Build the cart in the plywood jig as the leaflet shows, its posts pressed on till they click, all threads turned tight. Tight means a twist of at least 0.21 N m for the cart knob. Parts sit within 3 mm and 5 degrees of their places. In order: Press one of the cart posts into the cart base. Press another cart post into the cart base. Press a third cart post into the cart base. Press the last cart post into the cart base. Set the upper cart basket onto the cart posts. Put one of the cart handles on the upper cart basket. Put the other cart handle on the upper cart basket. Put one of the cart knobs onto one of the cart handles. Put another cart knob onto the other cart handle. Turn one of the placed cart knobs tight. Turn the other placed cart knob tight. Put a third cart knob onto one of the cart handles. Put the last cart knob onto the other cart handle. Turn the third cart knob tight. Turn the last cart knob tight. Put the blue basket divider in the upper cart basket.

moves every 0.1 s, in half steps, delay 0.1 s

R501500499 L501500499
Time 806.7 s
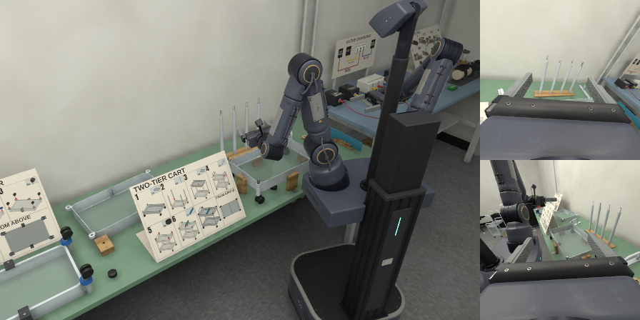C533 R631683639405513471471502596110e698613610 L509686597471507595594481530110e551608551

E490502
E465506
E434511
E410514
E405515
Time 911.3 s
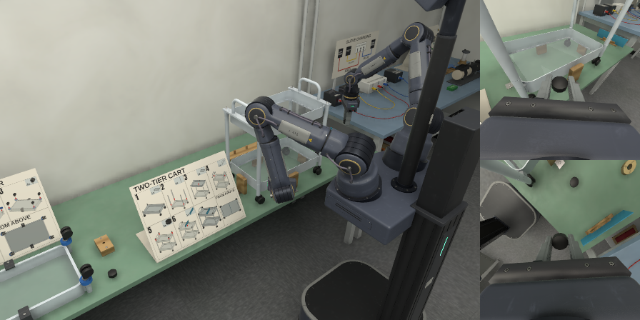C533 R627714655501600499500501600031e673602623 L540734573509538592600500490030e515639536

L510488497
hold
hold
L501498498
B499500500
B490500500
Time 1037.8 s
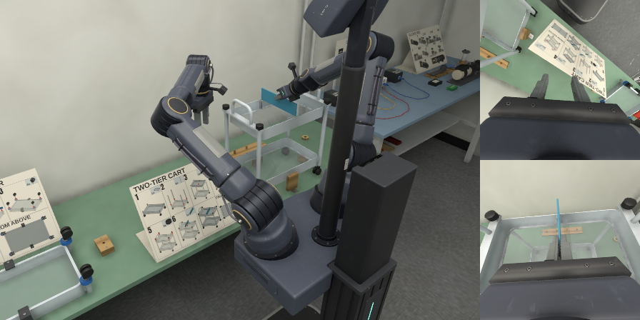C533 R537667628452560564580500560003e601587537 L461665558500600500459500409045e448616481

R500502497
R501504498
R500508497
R500510497
R500508497
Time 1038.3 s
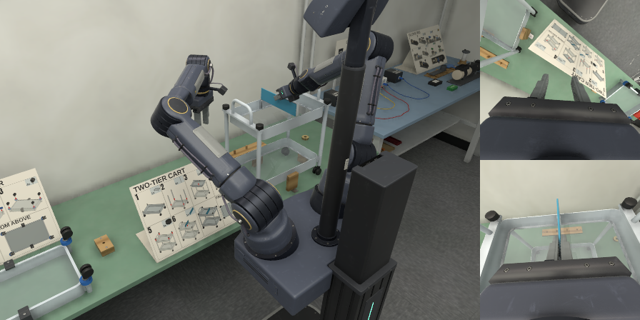C533 R536669628452560564580500560003e601588539 L461665558500600500459500409045e448616481

R502504497
R502502497
hold
hold
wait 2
R500498497
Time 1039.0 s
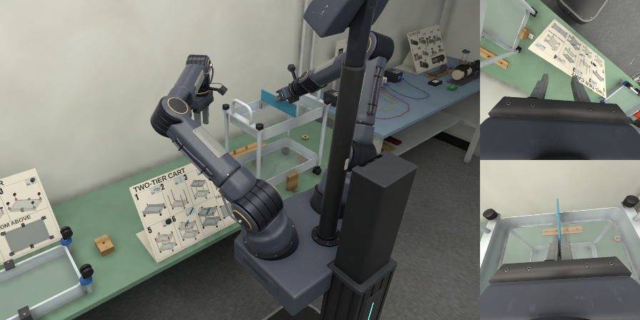C533 R537670628452560564580500560003e602588539 L461665558500600500459500409045e448616481

R501492498
R501486498
R501484498
R501490498500498500500
R503496500
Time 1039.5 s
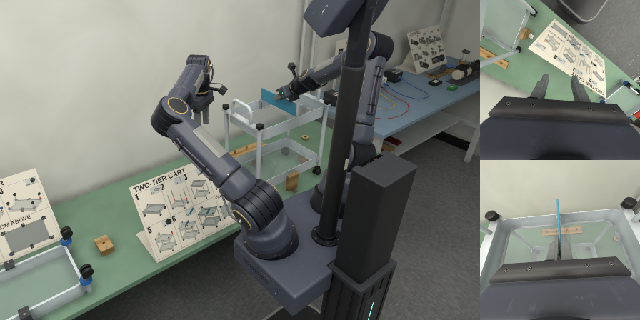C533 R537668628452560564580500560003e601587537 L461665558500600500459500409045e448616481

R501500498500498500500
R502504497
R501508496
R500510497
R501508498
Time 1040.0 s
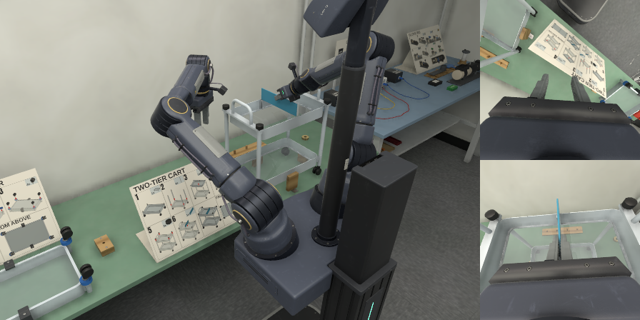C533 R537669628451560563579500561003e602588539 L461665558500600500459500409045e448616481

R500504497
R502502497
hold
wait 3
R502498497
R502492497
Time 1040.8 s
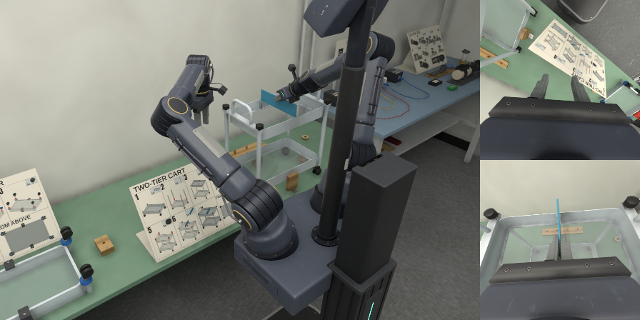C533 R537670629451560564579500561003e603588539 L461665558500600500459500409045e448616481

R501486498
R500484497500502500500
R500488497501504498500
R501496498501506498500
R501500498
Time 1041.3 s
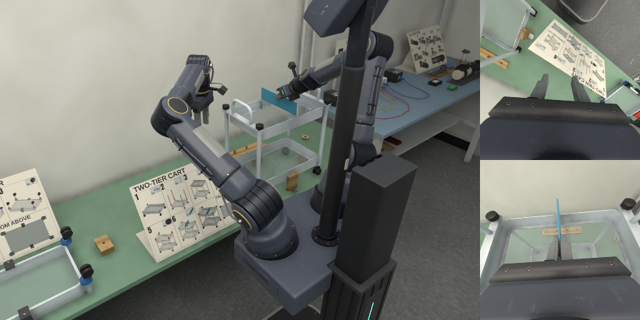C533 R537667629453560564581499559003e599586537 L461665558500600500459500409045e448616481

R501504498
R501508498
R501510498
R500508497
R501504496
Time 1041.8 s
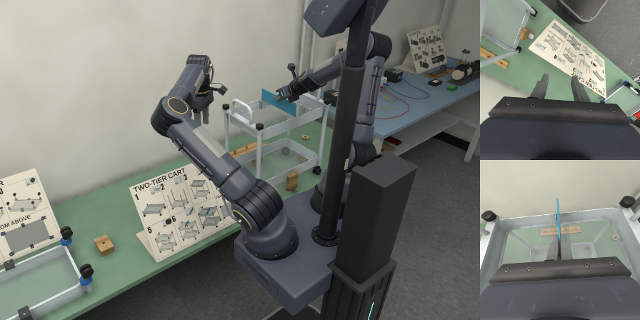C533 R537670629454560565581500558003e600587538 L461665558500600500459500409045e448616481

R502502497
hold
hold
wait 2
R500498497
R501492498
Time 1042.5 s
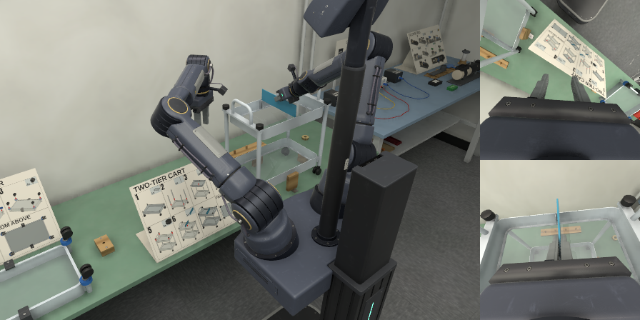C533 R537670629454560565581499558003e600588538 L461665558500600500459500409045e448616481

R501486498
R500482497500498500500
R499488494500494500500
R498496496500492500500
R500502497
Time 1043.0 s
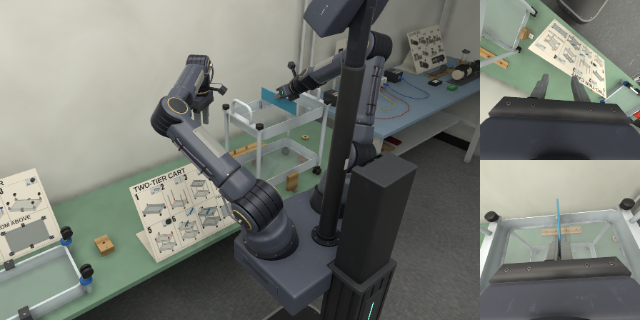C533 R537667628452561564580499560003e601587537 L461665558500600500459500409045e448616481

R501504498
R500508497502500501500
R500508497
R502508497
R502504497
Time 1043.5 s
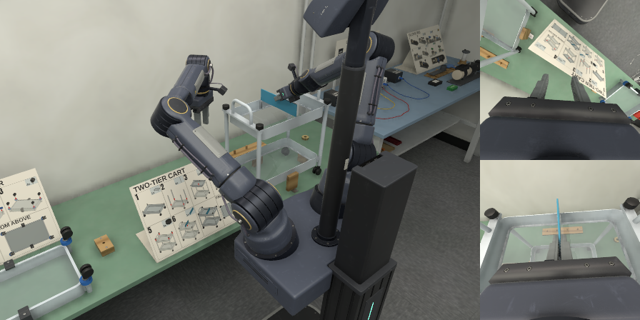C533 R537670629451560563579500561003e603588539 L461665558500600500459500409045e448616481

R500502497
hold
hold
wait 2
R500498497
R500492497
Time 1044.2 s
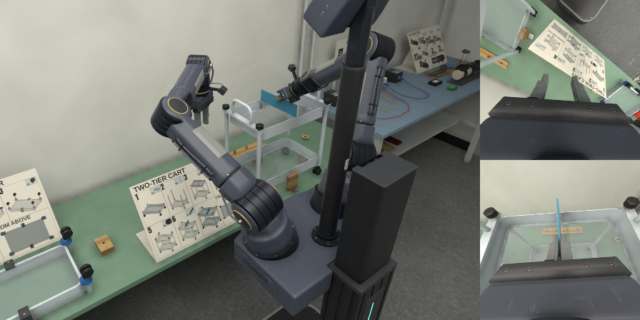C533 R537670628451560563579499561003e603589540 L461665558500600500459500409045e448616481

R501486498500502500500
R501484498500504500500
R501488498500504500500
R501494498500504500500
R502502497
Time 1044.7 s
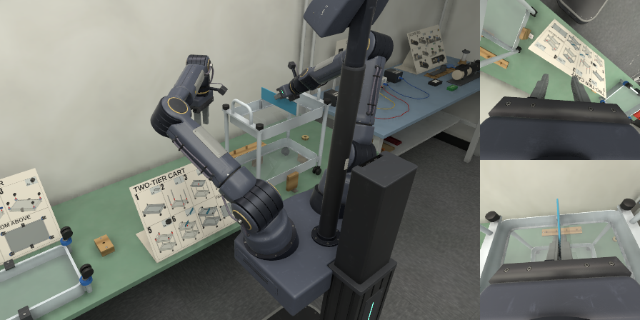C533 R537667629453560564581500559003e600587537 L461665558500600500459500409045e448616481

R502506497500502500500
R501508498
R500508497
R500508497
R501506498
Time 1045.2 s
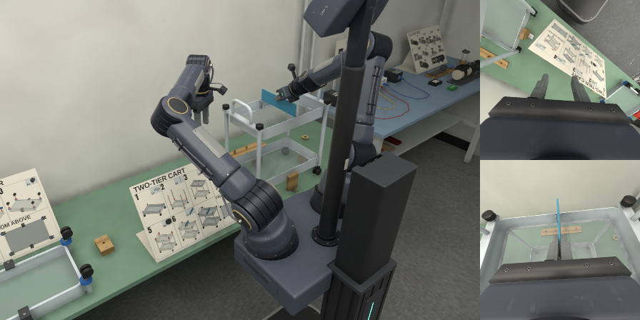C533 R537670629454560565581500558003e600588538 L461665558500600500459500409045e448616481

hold
hold
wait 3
R502498497
R502492497
R500486497
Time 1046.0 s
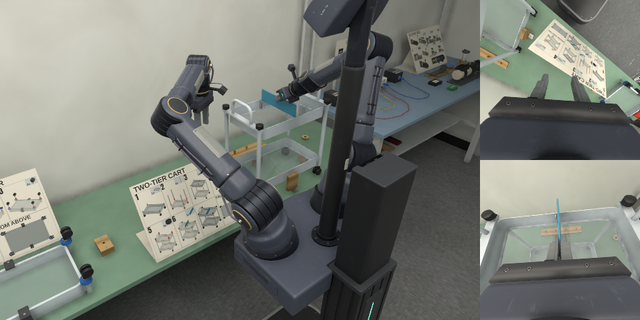C533 R537669629453560565581500558003e600587538 L461665558500600500459500409045e448616481

R498484496
R496490495
R496494495500498500500
R498500496
R500504497
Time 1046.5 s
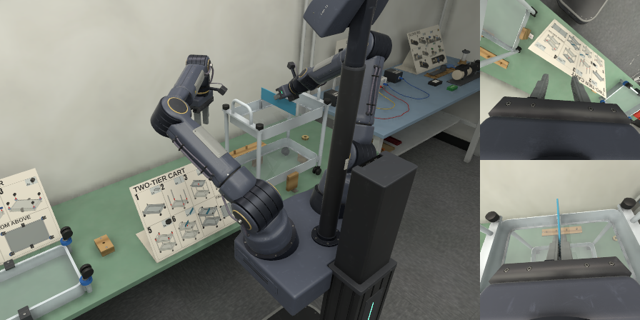C533 R536668628453561564581500559003e599586537 L461665558500600500459500409045e448616481

R501508496
R501510496
R501508498
R501504498
R501502498
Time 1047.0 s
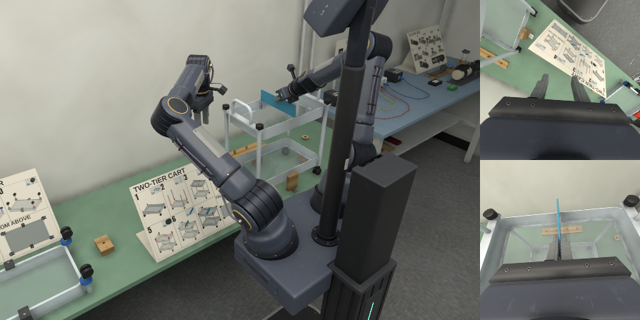C533 R536670628453561564581500559003e600588539 L461665558500600500459500409045e448616481

hold
hold
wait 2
R501500496
R501504496
R501506498
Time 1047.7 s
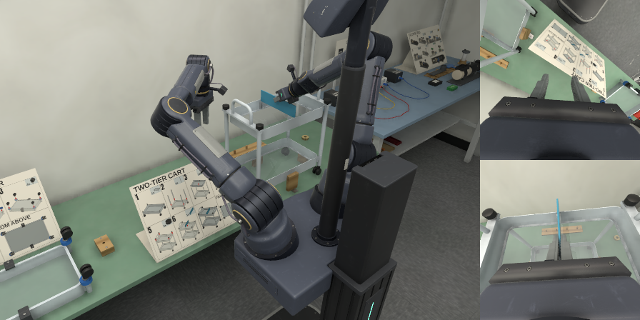C533 R536670628453561564581500559003e600588539 L461665558500600500459500409045e448616481

R501506498
hold
hold
hold
hold
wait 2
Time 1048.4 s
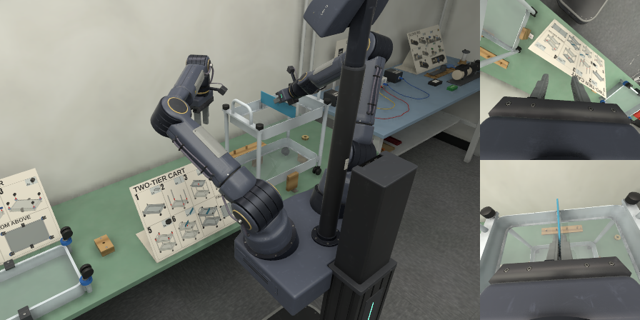C533 R536672628453561564581500559003e601589540 L461665558500600500459500409045e448616481

R501502498
R501506498
R501508498
R501508498
R502510497500502500500
R502510497
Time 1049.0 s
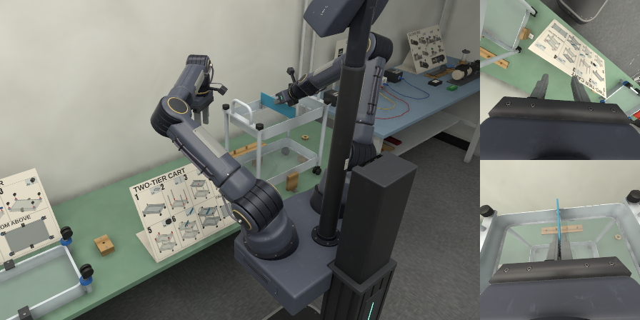C533 R536674628453561564581500559003e602590542 L461665558500600500459500409045e448616481

R501510498
R501510498
R501510498
R502510497
R502510497
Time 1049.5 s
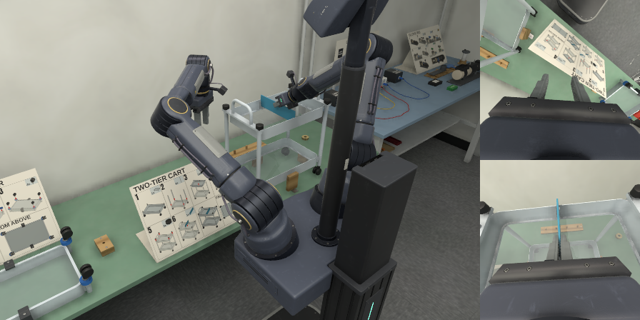C533 R536677628453561564581500559003e604592545 L461665558500600500459500409045e448616481

R501510498
R501510498
R501508498
R502506497
R502504497
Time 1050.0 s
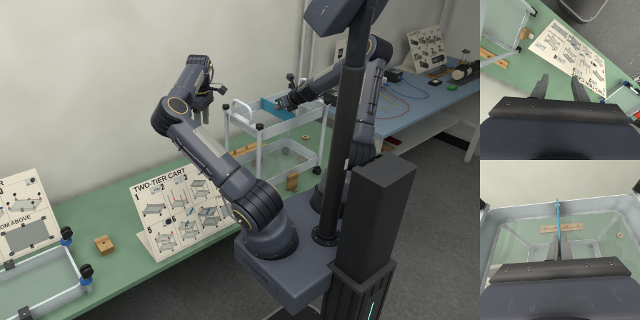C533 R536680628453561564581500559003e605593547 L461665558500600500459500409045e448616481

hold
hold
R501500498500500500533
hold
hold
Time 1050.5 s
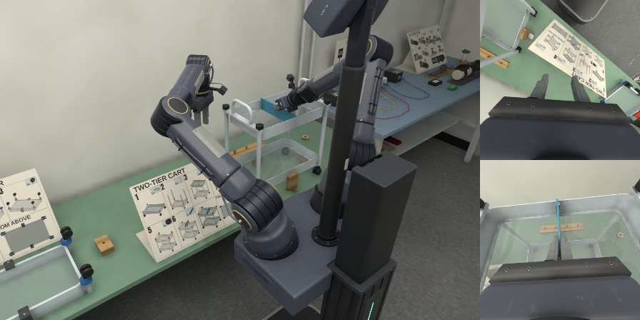C533 R536680628453560564581500559003e605594547 L461665558500600500459500409045e448616481

hold
hold
hold
hold
hold
R502490494
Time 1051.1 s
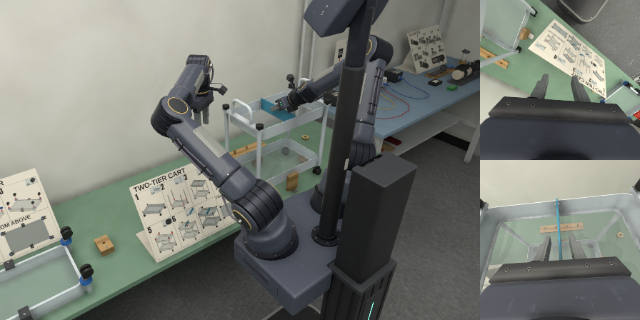C533 R536680628453560564581500559036e605594547 L461665558500600500459500409045e448616481

R503482492
R506468489
R509458484
R515448476
R521446468500500500524
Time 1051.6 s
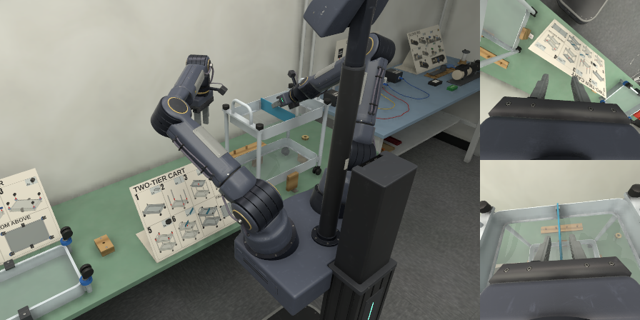C533 R538673626453560564581500559036e604588538 L461665558500600500459500409045e448616481

R528450463
R530462460
R525478466
R518490476
R510496487
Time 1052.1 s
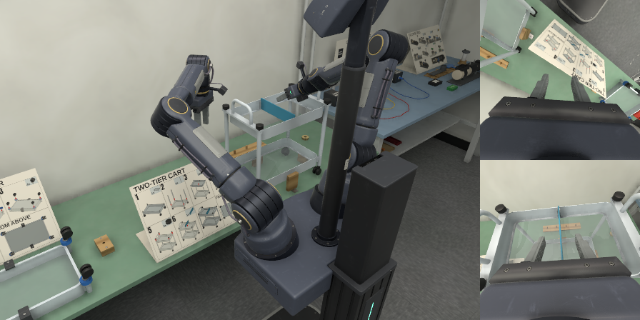C533 R544663617453560565581500559060e607583524 L461665558500600500459500409045e448616481

hold
hold
hold
hold
hold
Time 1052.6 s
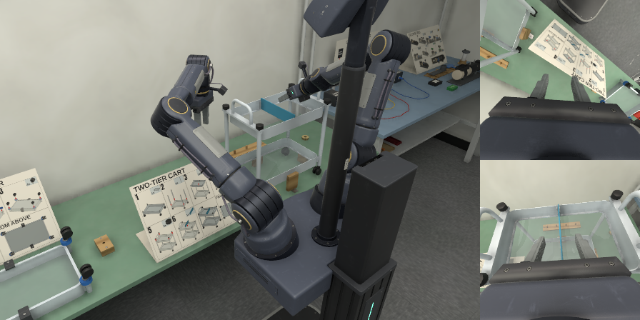C533 R545663616453560564581500559060e607583523 L461665558500600500459500409045e448616481

hold
hold
hold
hold
hold
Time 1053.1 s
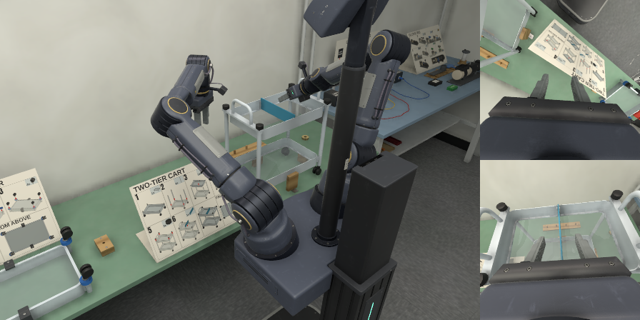C533 R545663616453560564581500559060e607583523 L461665558500600500459500409045e448616481

done
